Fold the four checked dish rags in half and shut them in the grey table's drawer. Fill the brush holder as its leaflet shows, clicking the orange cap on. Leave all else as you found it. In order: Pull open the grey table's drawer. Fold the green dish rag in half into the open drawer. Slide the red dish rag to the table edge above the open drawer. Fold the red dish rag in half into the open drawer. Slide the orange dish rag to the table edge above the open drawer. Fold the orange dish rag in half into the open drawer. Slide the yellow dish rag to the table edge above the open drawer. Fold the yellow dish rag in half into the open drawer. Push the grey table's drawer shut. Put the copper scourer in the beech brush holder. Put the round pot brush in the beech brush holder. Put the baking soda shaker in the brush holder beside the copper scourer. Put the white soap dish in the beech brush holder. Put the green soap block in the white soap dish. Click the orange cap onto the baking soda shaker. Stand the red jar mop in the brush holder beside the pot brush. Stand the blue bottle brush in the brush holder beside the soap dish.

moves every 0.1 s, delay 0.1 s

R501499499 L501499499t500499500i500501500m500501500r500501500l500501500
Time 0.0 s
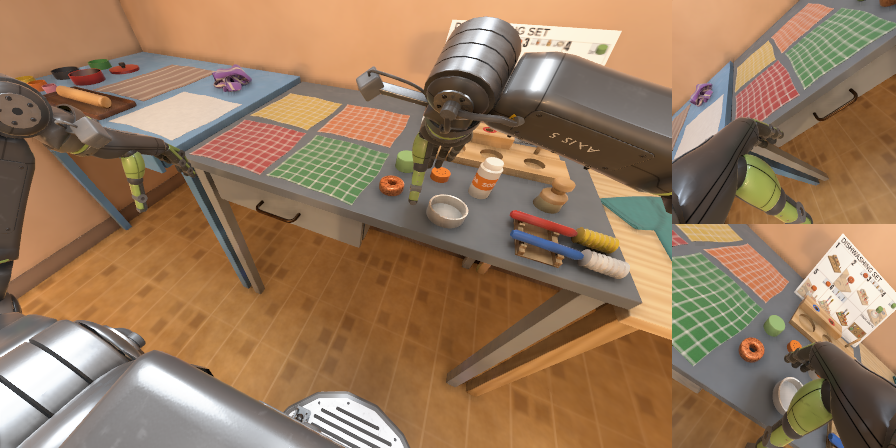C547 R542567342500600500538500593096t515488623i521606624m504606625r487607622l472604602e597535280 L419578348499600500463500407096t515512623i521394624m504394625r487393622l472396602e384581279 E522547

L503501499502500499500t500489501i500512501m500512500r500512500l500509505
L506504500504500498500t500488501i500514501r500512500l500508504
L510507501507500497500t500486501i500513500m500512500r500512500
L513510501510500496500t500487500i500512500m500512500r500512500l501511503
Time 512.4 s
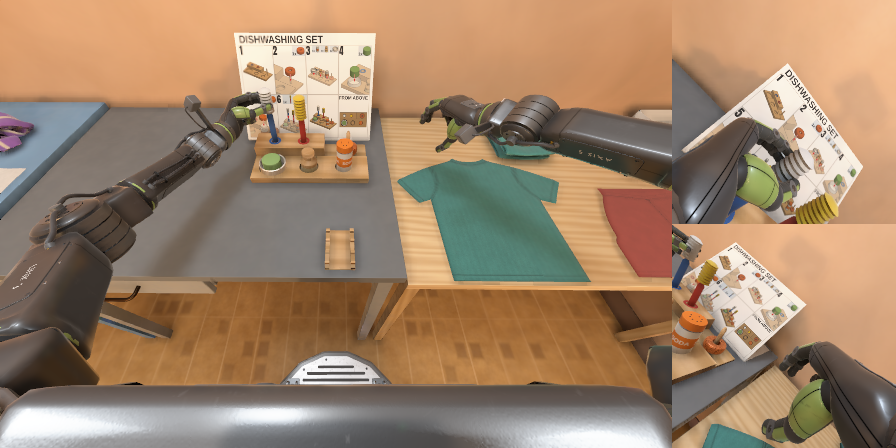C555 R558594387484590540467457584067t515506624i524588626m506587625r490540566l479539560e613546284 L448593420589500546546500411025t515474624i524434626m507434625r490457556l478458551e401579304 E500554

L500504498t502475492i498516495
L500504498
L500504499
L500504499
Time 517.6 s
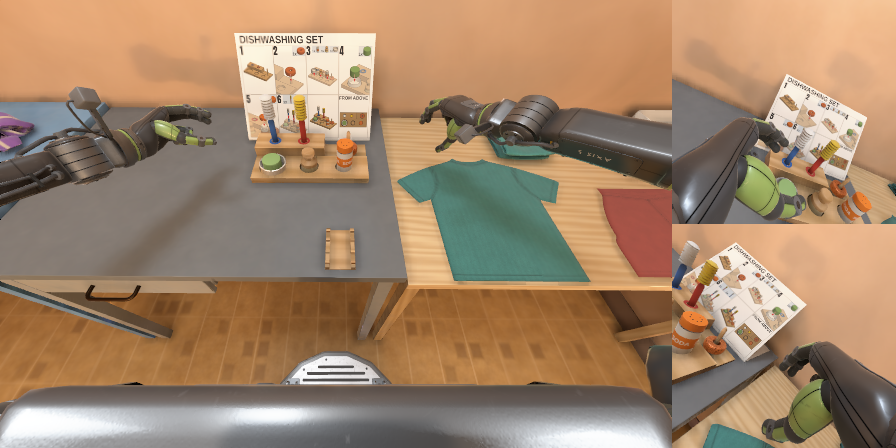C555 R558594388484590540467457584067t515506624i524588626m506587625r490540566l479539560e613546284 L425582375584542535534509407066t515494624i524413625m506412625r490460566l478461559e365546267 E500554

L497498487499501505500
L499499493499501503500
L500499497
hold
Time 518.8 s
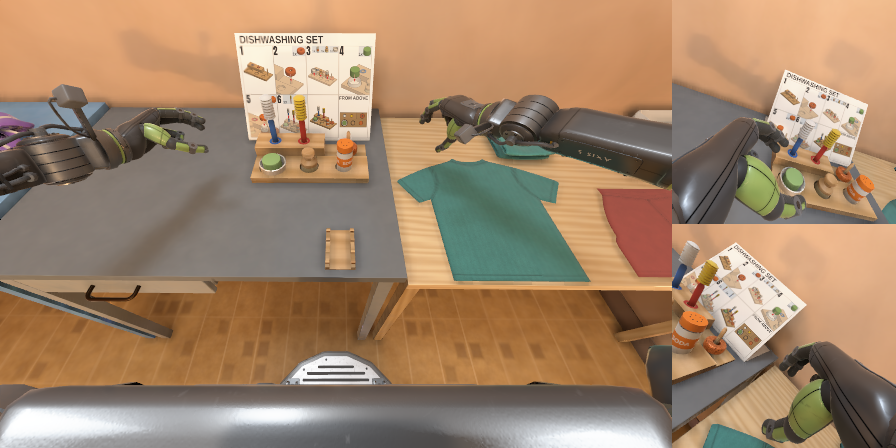C555 R558594388484590540467457584067t515506624i524588626m506587625r490540566l479539560e613546284 L423582369581549532532509406066t515494624i524413625m506412625r490460566l478461559e364538264 E500554

done
